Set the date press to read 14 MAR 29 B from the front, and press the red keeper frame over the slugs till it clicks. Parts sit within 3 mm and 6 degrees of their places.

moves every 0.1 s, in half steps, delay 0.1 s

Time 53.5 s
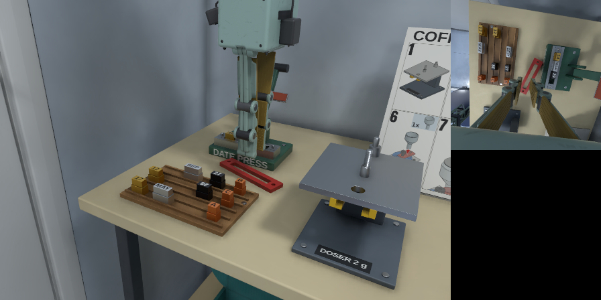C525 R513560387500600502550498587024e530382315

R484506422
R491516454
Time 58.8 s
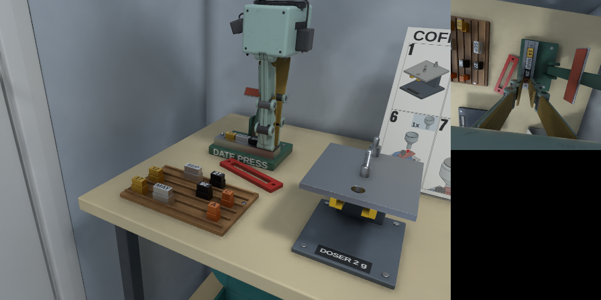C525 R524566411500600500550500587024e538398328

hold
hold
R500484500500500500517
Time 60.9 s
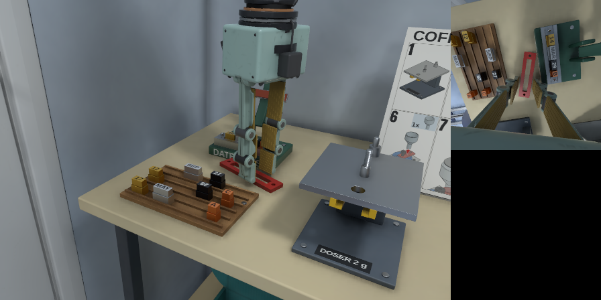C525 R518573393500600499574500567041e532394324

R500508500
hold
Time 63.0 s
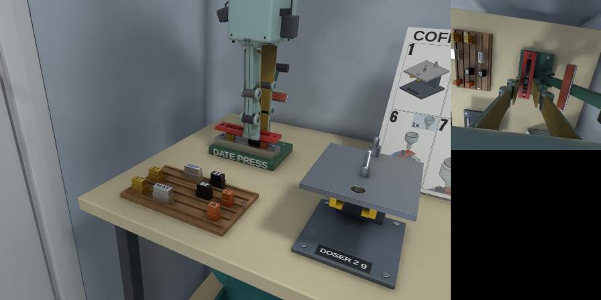C525 R518561415500600499550501587033e534399328

hold
R499506502
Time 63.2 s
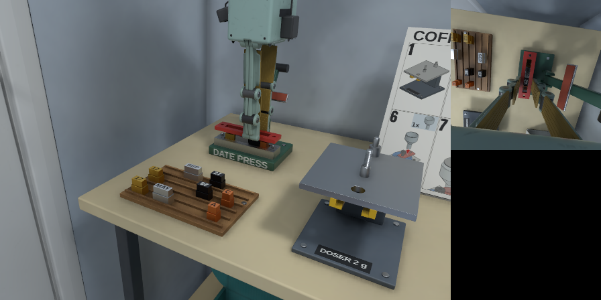C525 R518561414500600500550500587033e534399327

R499512502
R500514500
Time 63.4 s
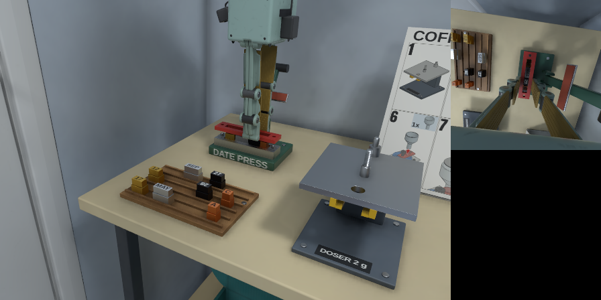C525 R518561415500600499550500587033e534399328

R500514500
R500514500
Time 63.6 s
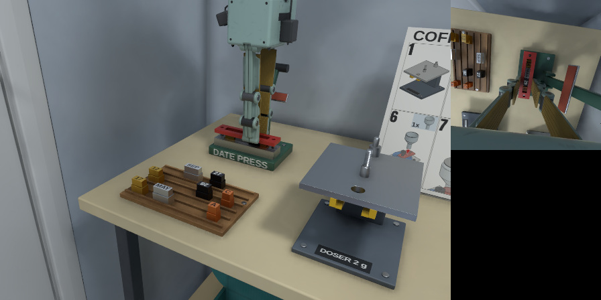C525 R518563415500600499550501587033e534400328

R500516500
R500516500
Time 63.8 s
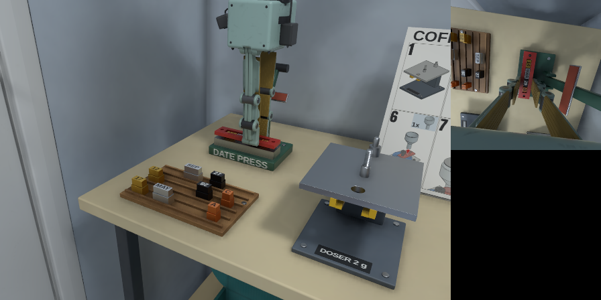C525 R518564415500600499550501587033e534401329

R500516500
R500522500
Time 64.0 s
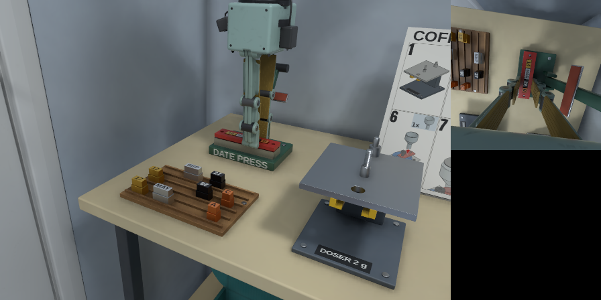C525 R518565415500600499550501587033e534402329

R500526500
R500526500
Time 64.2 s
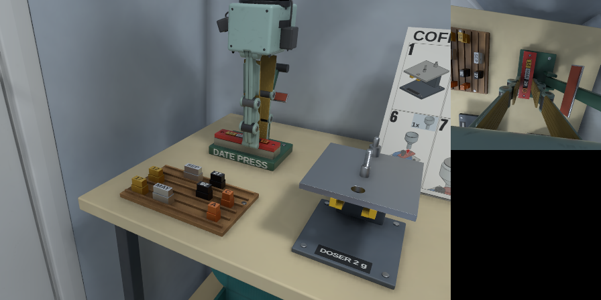C525 R518565415500600500550501587033e534402329

R500524500
R500516500
R500506500
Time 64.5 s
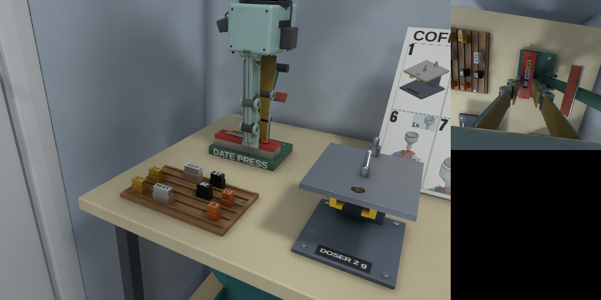C525 R518565415500600499550501587033e534402329

R500500500
R500494500
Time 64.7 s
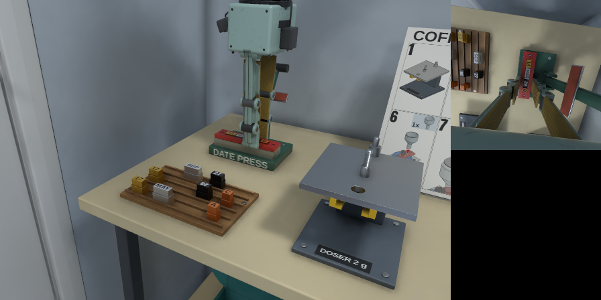C525 R518565415500600499550501587033e534402329

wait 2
R500494500500500500517
hold
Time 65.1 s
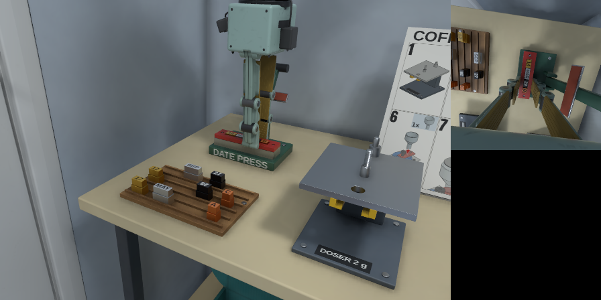C525 R518565415500600499550501587033e534401329

hold
hold
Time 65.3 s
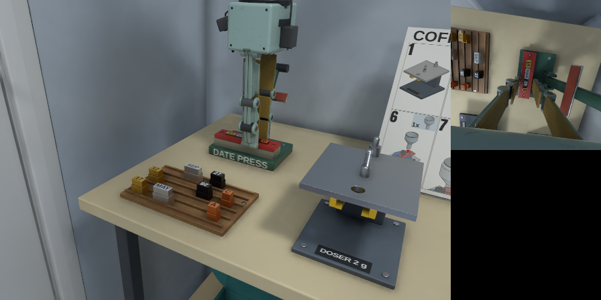C525 R518564415500600500550500587050e534401329

hold
hold
R500494500
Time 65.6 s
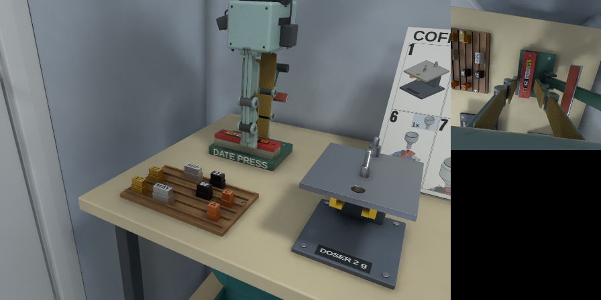C525 R518564415500600500550500587050e534401329

R500478500
R500452500
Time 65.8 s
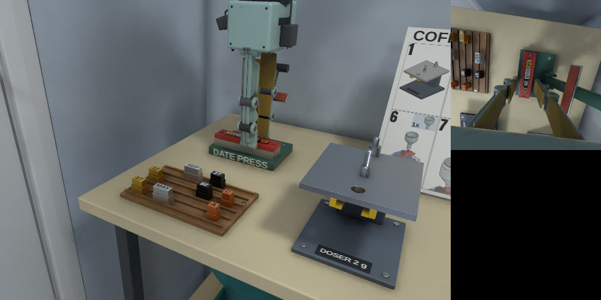C525 R518563415500600500550500587050e534400328

R500424500
R500410500
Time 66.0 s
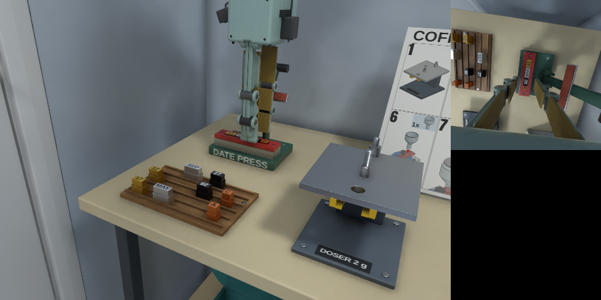C525 R518560415500600500550500587050e534398327

R500408500
R499428502
